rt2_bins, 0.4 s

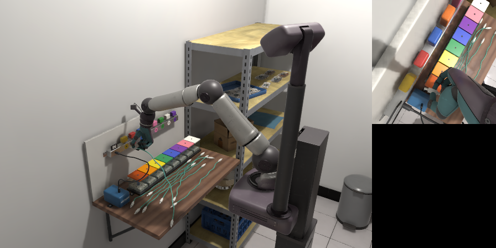R 682 111 1074, 20 70 -69, 2 -71 -71, 1, tips 18 33 107, 19 53 108, 6 45 62, -10 43 56, -22 42 51. Base. Camera -328 1153 1854, 51 -76 -41, -83 -56 0

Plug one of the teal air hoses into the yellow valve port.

0 131 128 127 128 128 128 255 127 120 132 127 134 133 128 128 128 128 129 127 128 128 128 128 128 128
